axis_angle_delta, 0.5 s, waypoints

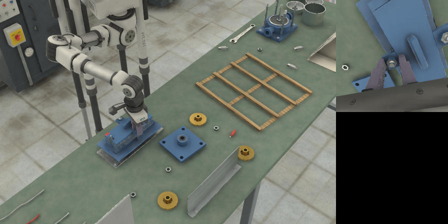R 690 -178 108, 0 0 -100, -100 -1 0, 28. Base. Camera 1686 -618 1280, -61 36 -71, 52 85 -2

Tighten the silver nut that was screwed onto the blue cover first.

position: -1.0 -0.3 3.5; rotation: 0.00 0.00 1.00 21.9
base: 0.0 0.0 0.0
